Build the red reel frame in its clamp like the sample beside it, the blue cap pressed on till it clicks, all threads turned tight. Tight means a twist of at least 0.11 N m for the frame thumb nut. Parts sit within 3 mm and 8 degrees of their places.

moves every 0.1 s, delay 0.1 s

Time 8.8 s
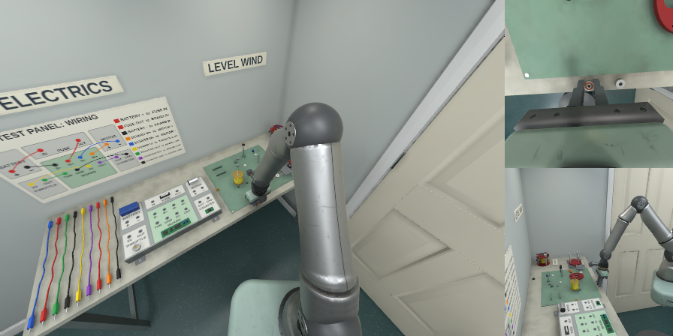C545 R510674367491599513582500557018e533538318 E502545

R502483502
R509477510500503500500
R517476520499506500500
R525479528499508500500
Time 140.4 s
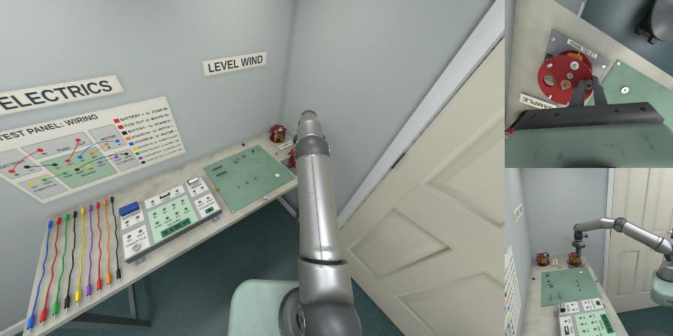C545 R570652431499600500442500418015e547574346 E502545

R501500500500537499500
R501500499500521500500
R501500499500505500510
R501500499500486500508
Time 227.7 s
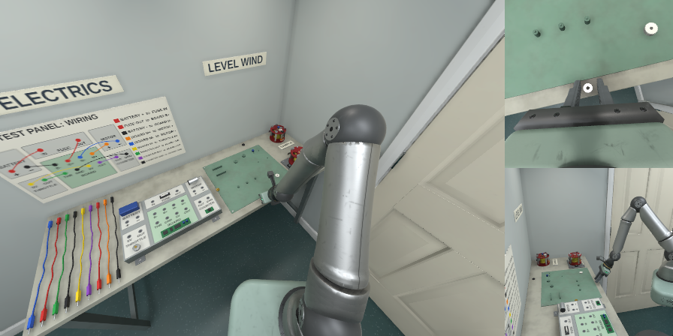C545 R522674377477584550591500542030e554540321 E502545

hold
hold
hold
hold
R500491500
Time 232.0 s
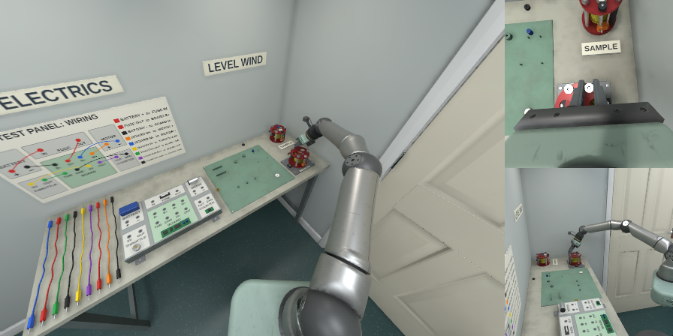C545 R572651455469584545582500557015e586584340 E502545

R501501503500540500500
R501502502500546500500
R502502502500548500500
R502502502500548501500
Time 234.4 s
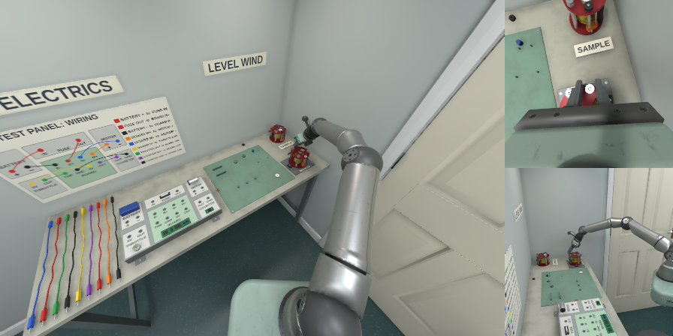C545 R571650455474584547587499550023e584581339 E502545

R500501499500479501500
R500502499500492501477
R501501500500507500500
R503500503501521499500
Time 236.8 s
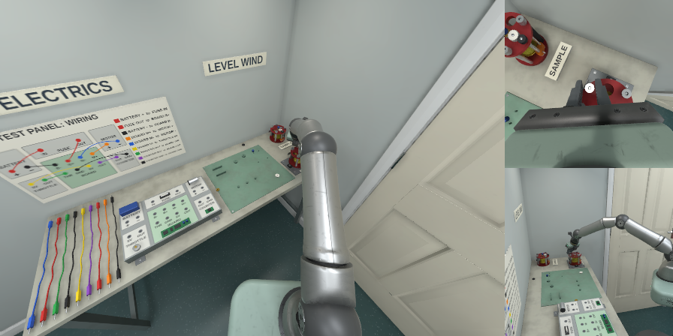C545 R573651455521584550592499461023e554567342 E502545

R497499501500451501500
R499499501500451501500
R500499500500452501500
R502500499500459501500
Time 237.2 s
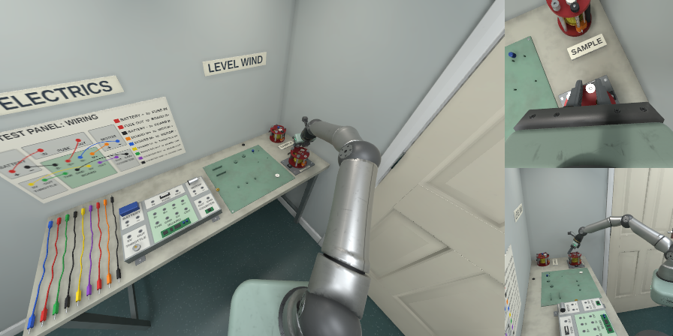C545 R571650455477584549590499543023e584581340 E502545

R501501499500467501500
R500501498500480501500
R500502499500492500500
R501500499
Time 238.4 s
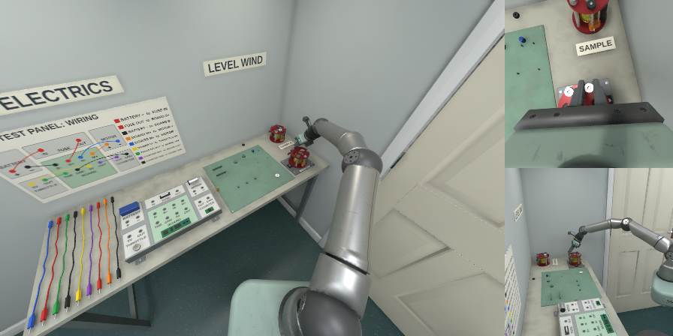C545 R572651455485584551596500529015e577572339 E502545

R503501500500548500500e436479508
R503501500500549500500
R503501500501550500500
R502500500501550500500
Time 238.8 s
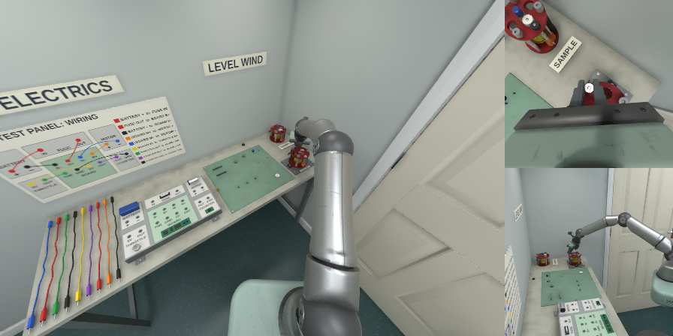C545 R574651455524584548590499456015e549569344 E502545

R502500500501545500500
R501500500501536500500
R500500501501526499500
R499500501501513499500
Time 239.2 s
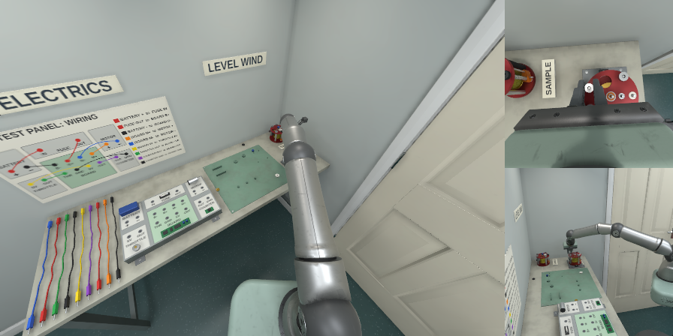C545 R574651454546584527552499415015e541584349 E502545

R499500502501499500510
R499500503501484500508
R498500503500472500500
R498499501500462501500
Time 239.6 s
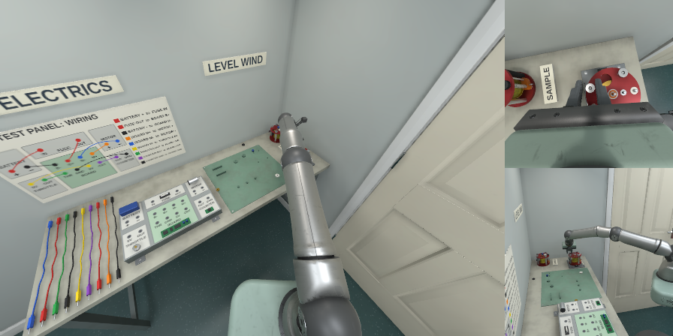C545 R574651454547584528551500414023e541585349 E502545

R499500501500454501500e538456481
R498501500500451501500
R496501500500450501500
R496500501500450500500
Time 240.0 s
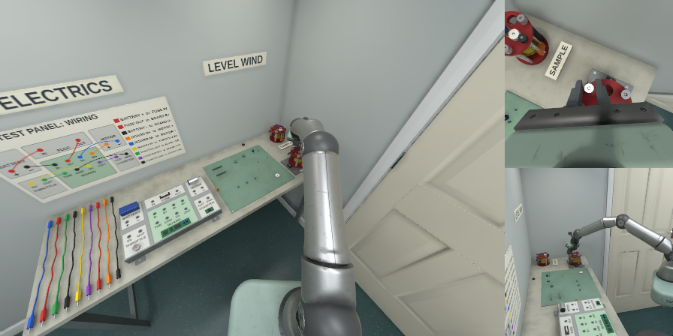C545 R573651455515584551596500472023e562567341 E502545

R498499501500450500500
R499498501500450501500
R500498500500452502500
R501500500500460502500
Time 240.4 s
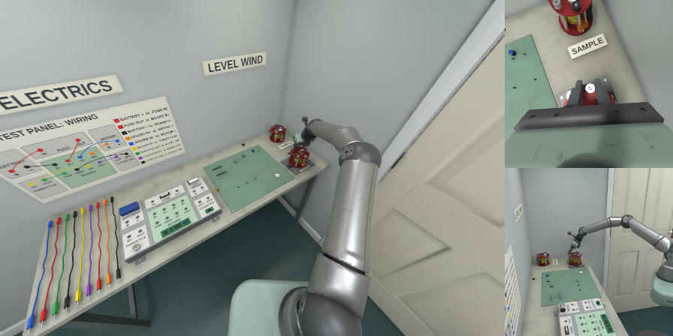C545 R571650455476584548589499545023e585582340 E502545

R501501499500469501500
R500502498500482500500
R500502499501495500477
R501500501500510500500
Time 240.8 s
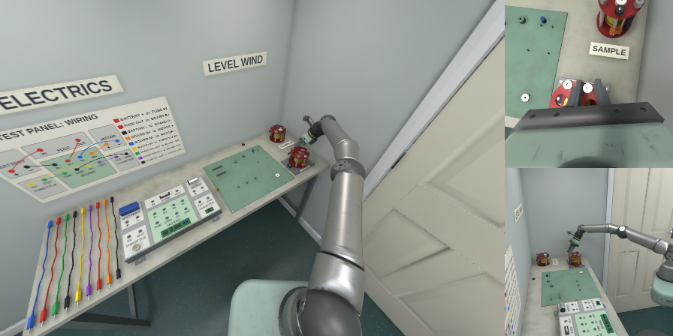C545 R572651455459584536566500575023e582595344 E502545

R502499502500523500500
R503500503500535500500
R503500502500544500500
R504501501500548499500
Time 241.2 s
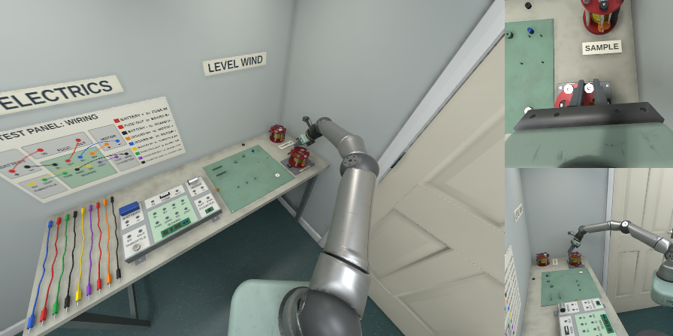C545 R572651455476584548590500544016e582577339 E502545

R504501499500548500500
R503501498500548500500
R503501498499549500500e433497513
R502500498499550500500
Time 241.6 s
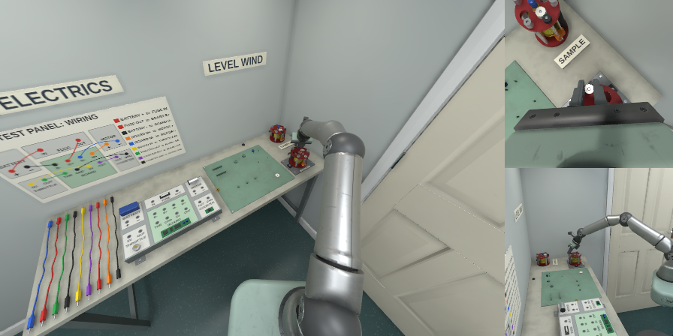C545 R573651455515584552596499473015e556567342 E502545

R502500498500550500500
R501500498501544500500
R500499499501536500500
R498499500501526500500
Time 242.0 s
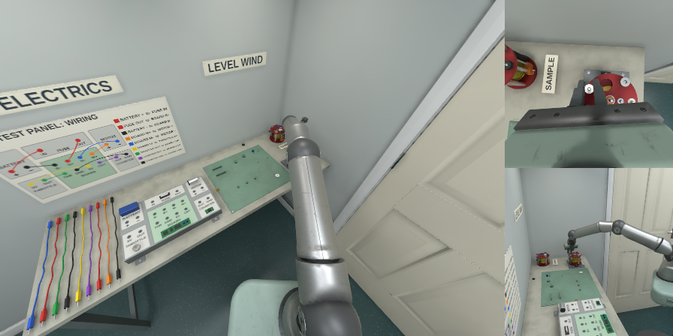C545 R575651454543584533562499421015e542579347 E502545

R497499500501512500500
R497499502501497500510
R497500502501483500508
R498500502500471500500
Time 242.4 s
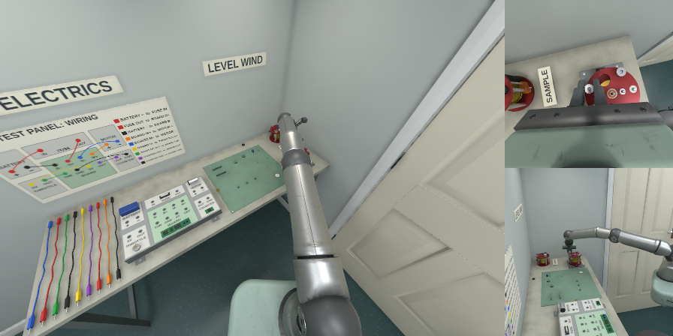C545 R575651454549584524545500410025e541590351 E502545

R499500501500461501500
R499501501500454501500
R498500500500451500500
R497500500500451500500
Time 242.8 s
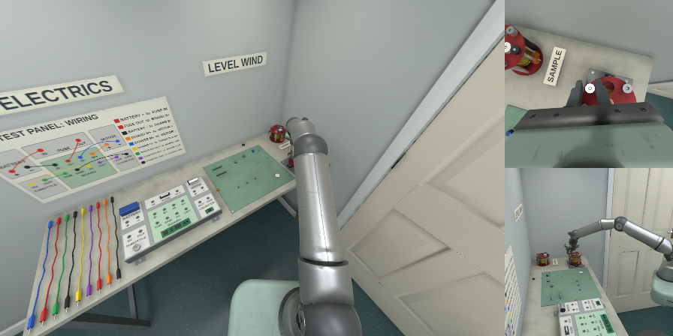C545 R574651455524584548590500456023e555567342 E502545

R497500501500451501500
R498499501500452501500
R499498501500452501500
R499499500500452501500
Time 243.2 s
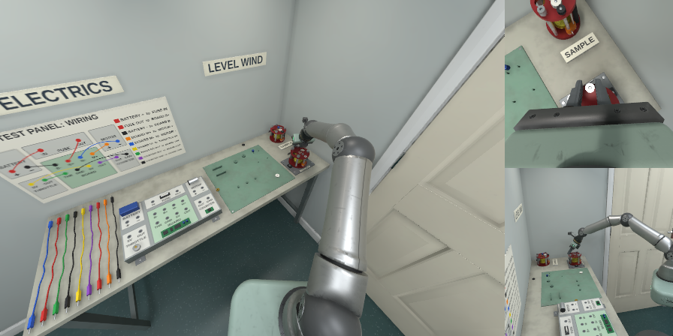C545 R572651455491584553598499519023e577571339 E502545

R501500499500459501500
R501501499500469501500
R500501499500482501500
R500502499
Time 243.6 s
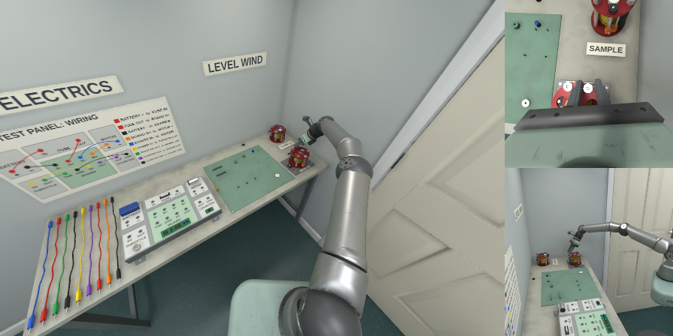C545 R572651455460584537567500574023e582595344 E502545

R501500499500499500500
hold
hold
R500500501500512500477
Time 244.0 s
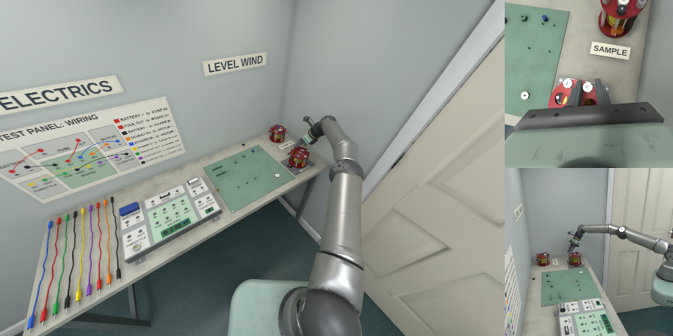C545 R572651455459584536565500576023e582596345 E502545

R501500502500525500500e518463482
R504499502500537499500
R504500501500545499500
R504501499500548500500
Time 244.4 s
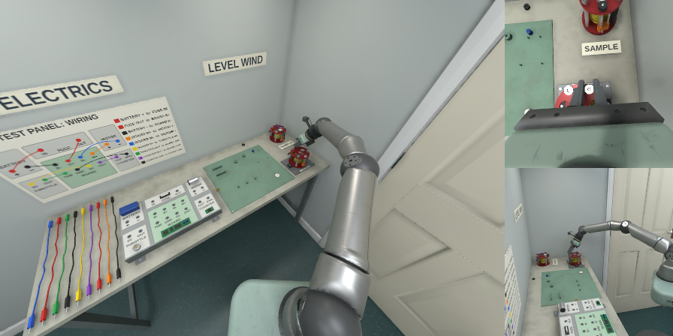C545 R571651455473584547587500550016e585583340 E502545

R504501498500548500500
R503501498499548500500
R503501497499549501500
R502500497500550501500
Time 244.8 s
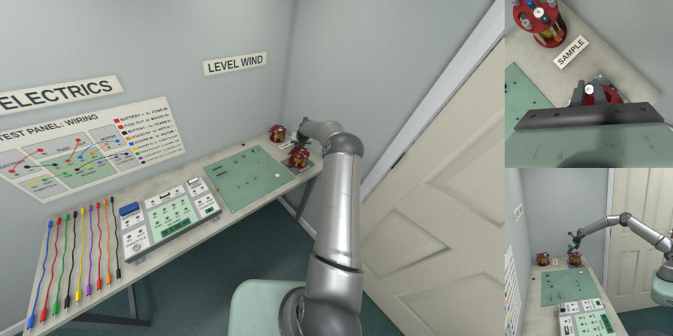C545 R574651455516584552596499471015e555568342 E502545

R502500497500550500500
R500499498500544500500
R499499499500535500500
R498499499501524500500
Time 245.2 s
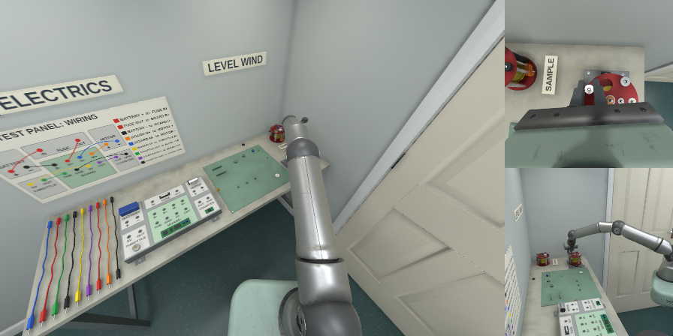C545 R575651454543584532560499420015e542580348 E502545

R497499500501511500500
R497499501501496500510
R496499502501482500508
R496500502500470500500
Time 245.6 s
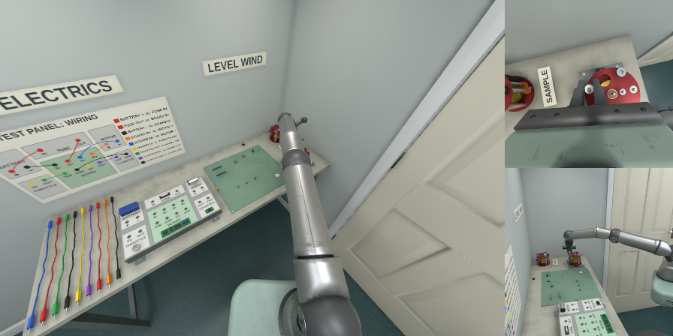C545 R575651454549584524545500411020e541589351 E502545

R499500501500459500500e524450482
R499500501500453501500
R497500501500451501500
R496500501500451500500
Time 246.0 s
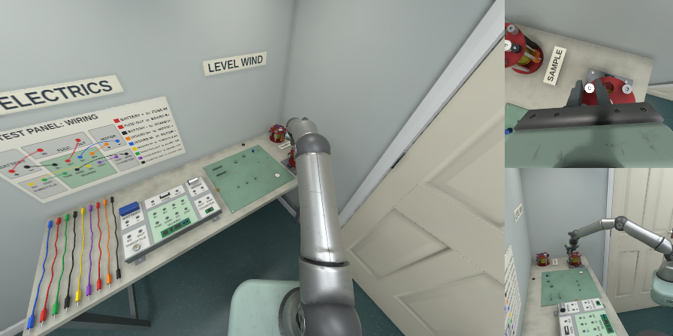C545 R574651455523584549591500458023e556567342 E502545

R497499501500451500500
R498499501500452501500
R500499501500452501500
R501499500500453501500
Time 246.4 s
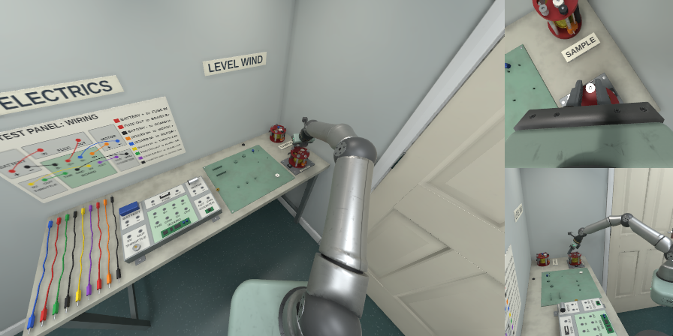C545 R572651455490584553598499521023e578572339 E502545

R501500499500460501500
R501501498500470501500
R500501498500483501500
R500502500500496500477
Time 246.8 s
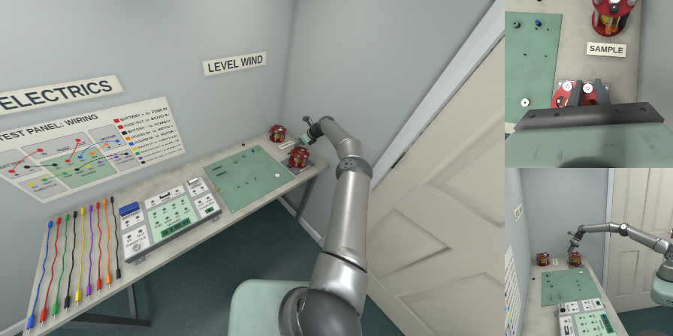C545 R572650455461584538569500572023e584593343 E502545

R500500501500511500500
R503500502500525499500
R503500503500536500500
R504500502500545500500
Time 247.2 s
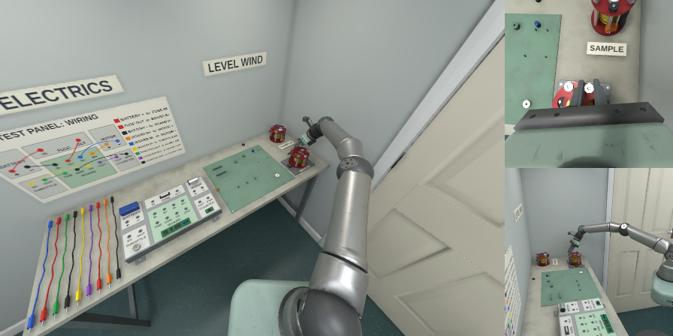C545 R571651455469584544582500557016e585583340 E502545

R504501500500549500500
R504501499500548500500
R503501498499548500500
R503501498499549500500
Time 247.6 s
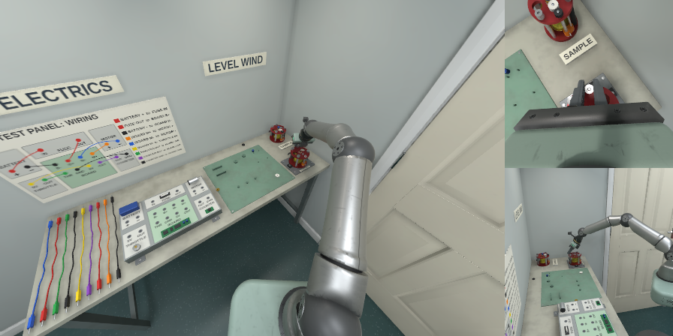C545 R573651456506584554599500489015e562567341 E502545

R502501498500550500500
R502500498500550500500
R500500498500543500500
R499500499501535500500
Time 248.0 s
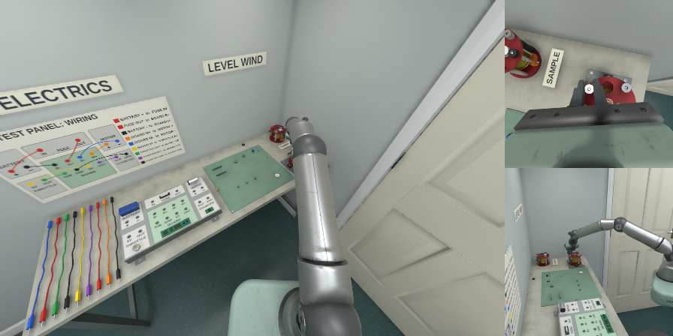C545 R575651454541584535566499425015e542580348 E502545

R498500500501524500500
R497500500501511500500
R497500502501496500510
R497500502500481500508
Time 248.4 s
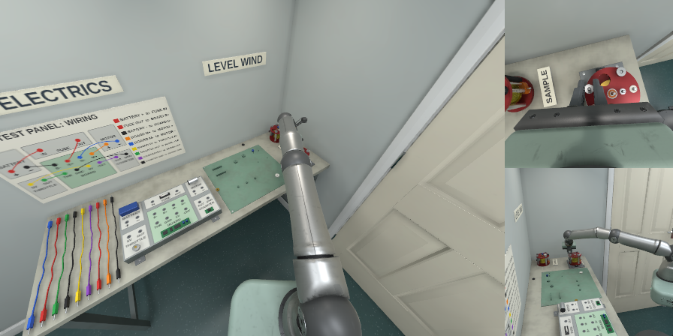C545 R575651454550584523542499409015e541590351 E502545

R497500502500470501500e508449485
R499499501500460501500
R498500501500453501500
R497501500500450501500
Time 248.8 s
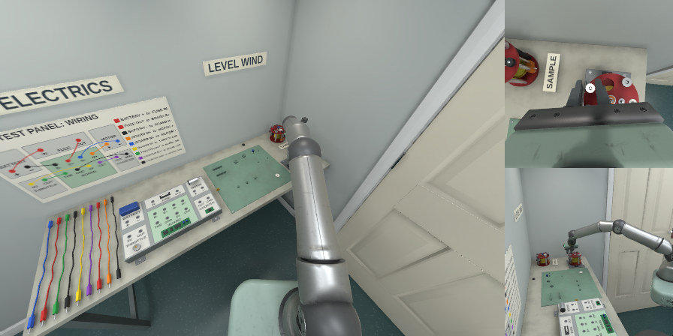C545 R574651455536584541575500434023e545573346 E502545

R497501500500451500500
R498500501500452500500
R497499501500452501500
R500498501500451501500
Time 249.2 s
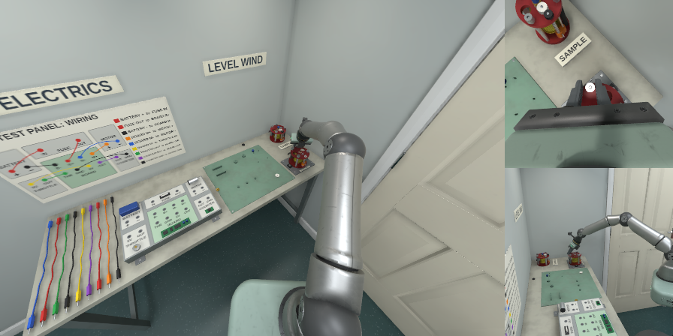C545 R572651455495584553599499512023e578572339 E502545

R500499500500453501500
R501501499500461501500
R501501499500470501500
R500501499500483501500
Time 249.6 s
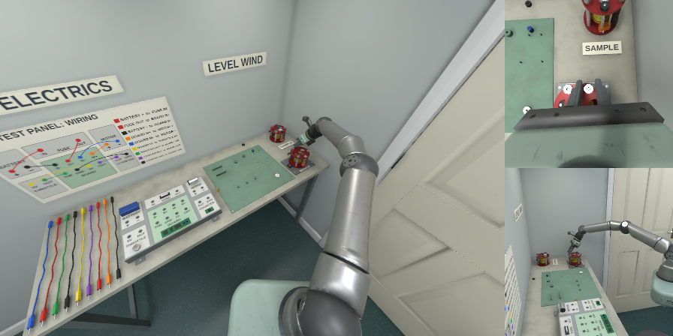C545 R572651455466584541576499565023e585588341 E502545

R500502499500494501500
hold
hold
hold
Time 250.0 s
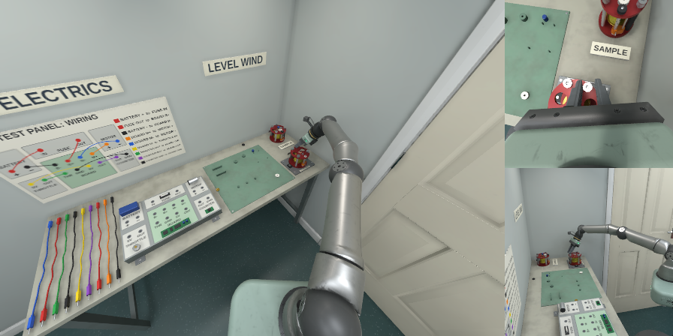C545 R572651455458584535565500576023e582596345 E502545

hold
R500500501500512499477
R501500501500525499500
R505499502500537499500
R504500501500545500500
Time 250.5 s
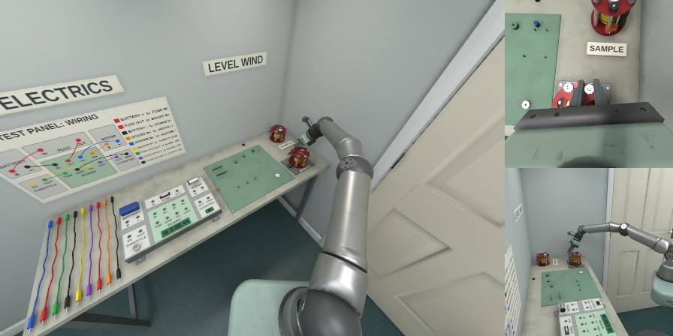C545 R571651455469584544582500557016e585582340 E502545

R504500499500548500500
R504500498500548500500
R503501497499548500500e436481509
R503500497499549501500
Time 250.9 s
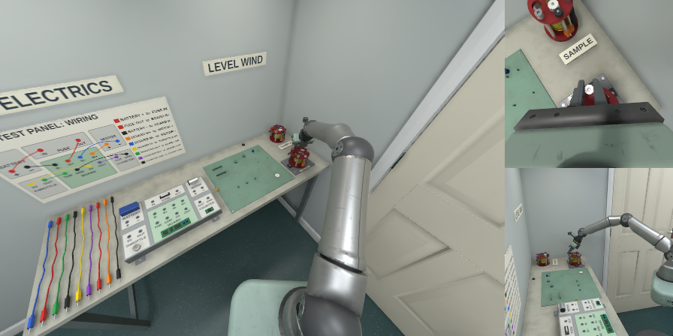C545 R573651456502584555600500498015e570568340 E502545

R502500497500550501500
R501499497500550500500
R500499498500543500500
R499499499500535500500
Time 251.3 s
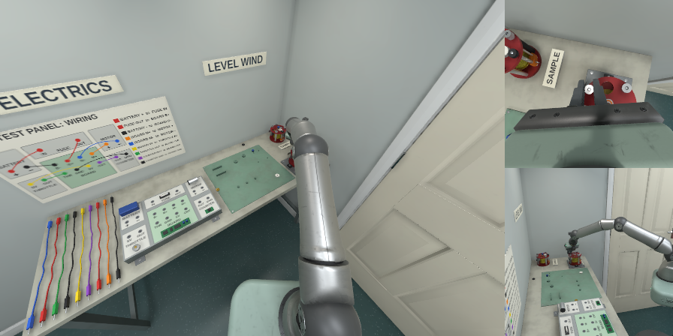C545 R575651455538584539572500430015e545575346 E502545

R498499499501524500500
R497499500501511500500
R496499501500496500510
R496499502500481500508
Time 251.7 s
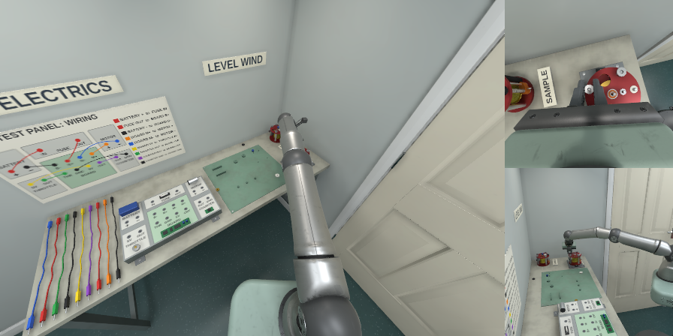C545 R575651454550584522541500409015e542592351 E502545

R496499502500470500500
R498499501500460501500
R498501501500453501500
R498501500500450501500
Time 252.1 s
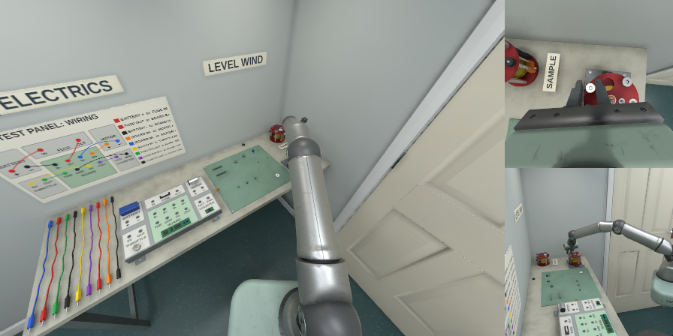C545 R574651455536584541575500434023e545573346 E502545

R497501501500450500500
R498499501500452500500
R497499501500452501500
R499498501500451501500
